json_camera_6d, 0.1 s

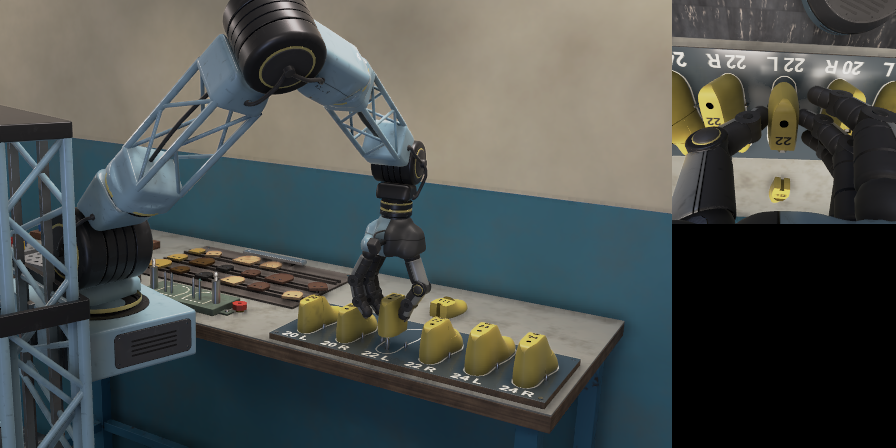R 105 155 1541, -3 97 23, -85 -14 50, 28, tips 0 -27 176, 30 35 178, 0 24 179, -30 35 178. Base. Camera 594, 3 -97 -23
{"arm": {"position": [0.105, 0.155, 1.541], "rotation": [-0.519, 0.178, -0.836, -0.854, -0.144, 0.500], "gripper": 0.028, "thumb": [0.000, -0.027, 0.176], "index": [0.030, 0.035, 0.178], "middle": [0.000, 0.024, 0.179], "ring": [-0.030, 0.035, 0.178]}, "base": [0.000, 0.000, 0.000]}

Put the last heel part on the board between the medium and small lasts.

{"arm": {"position": [0.104, 0.161, 1.543], "rotation": [-0.520, 0.178, -0.835, -0.854, -0.144, 0.501], "gripper": 0.013, "thumb": [0.000, -0.019, 0.174], "index": [0.030, 0.035, 0.178], "middle": [0.000, 0.010, 0.175], "ring": [-0.030, 0.036, 0.178]}, "base": [0.000, 0.000, 0.000]}
